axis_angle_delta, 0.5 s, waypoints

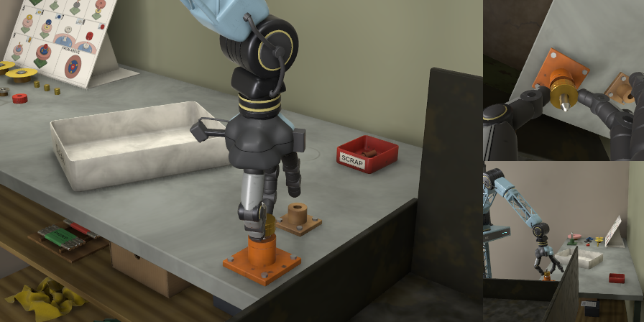R 776 -151 86, 6 7 -100, 70 71 9, 34, tips 0 -29 176, 30 98 175, 0 28 178, -30 98 175. Camera 277 -994 603, 44 80 -40, 87 -49 -1

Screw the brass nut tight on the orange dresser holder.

position: 0.0 0.1 -0.1; rotation: -0.01 0.01 -1.00 56.6; gripper: 2.0; thumb: 0.0 1.7 -0.5; index: 0.0 0.0 0.0; middle: 0.0 -2.5 -0.9; ring: 0.0 -0.3 0.1
